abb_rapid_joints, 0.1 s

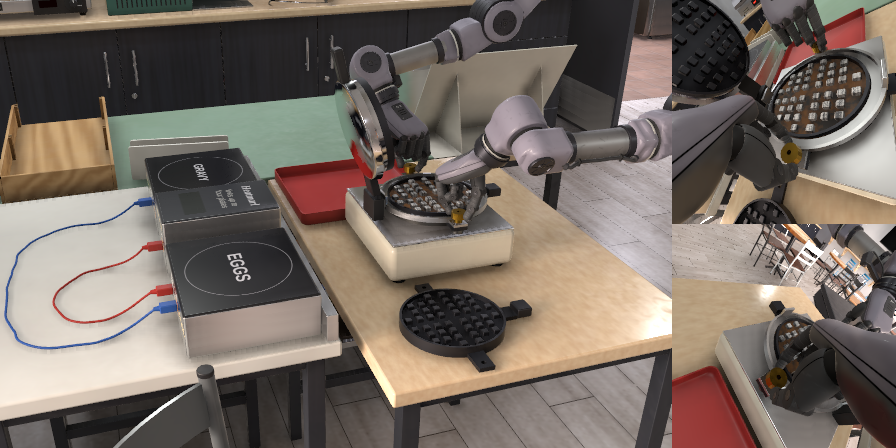R joints 36 1 40 -149 98 55, 500 -103 130, 0 -1 -100, -54 84 -1, 12, tips 14 27 124, 22 65 126, 5 44 64, -12 41 56, -27 39 52. L joints 9 7 81 -144 67 125, 490 133 129, 0 1 -100, -67 74 1, 13, tips 14 -27 124, 22 -66 126, 5 -44 65, -12 -41 57, -27 -39 53. Torso joints 635. Base. Camera 1037 1306 747, -23 -86 -45, -97 26 0
T_ROB_R: MoveAbsJ [36.1,1.3,40.4,-148.9,97.8,55.2], vmax, fine, tool0;
T_ROB_R: g_MoveTo 12.2;
T_ROB_R: Set_thumb [13.9,27.3,123.7];
T_ROB_R: Set_index [22.1,65.4,125.5];
T_ROB_R: Set_middle [5.0,43.7,64.2];
T_ROB_R: Set_ring [-11.6,41.2,56.0];
T_ROB_R: Set_little [-27.4,38.6,52.3];
T_ROB_L: MoveAbsJ [8.6,6.8,81.5,-144.3,66.8,125.0], vmax, fine, tool0;
T_ROB_L: g_MoveTo 12.5;
T_ROB_L: Set_thumb [13.9,-27.4,124.1];
T_ROB_L: Set_index [22.1,-65.9,125.5];
T_ROB_L: Set_middle [5.0,-44.1,64.8];
T_ROB_L: Set_ring [-11.6,-40.9,57.4];
T_ROB_L: Set_little [-27.4,-38.9,53.1];
Set_torso [634.6];
Set_base [0.0,0.0,0.0];

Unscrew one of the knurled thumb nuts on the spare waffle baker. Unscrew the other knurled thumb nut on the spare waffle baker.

T_ROB_R: MoveAbsJ [25.0,3.7,57.3,-139.7,87.2,80.7], vmax, fine, tool0;
T_ROB_R: g_MoveTo 14.3;
T_ROB_R: Set_thumb [13.9,25.4,123.7];
T_ROB_R: Set_index [22.1,66.2,125.4];
T_ROB_R: Set_middle [5.0,44.3,63.6];
T_ROB_R: Set_ring [-11.5,41.7,56.1];
T_ROB_R: Set_little [-27.2,39.0,51.6];
T_ROB_L: MoveAbsJ [17.9,7.3,67.4,-136.2,81.0,94.7], vmax, fine, tool0;
T_ROB_L: g_MoveTo 14.6;
T_ROB_L: Set_thumb [13.8,-26.0,124.1];
T_ROB_L: Set_index [22.1,-65.9,125.3];
T_ROB_L: Set_middle [5.0,-44.0,64.2];
T_ROB_L: Set_ring [-11.7,-40.9,57.5];
T_ROB_L: Set_little [-27.5,-38.9,53.2];
Set_base [0.0,-0.1,0.0];
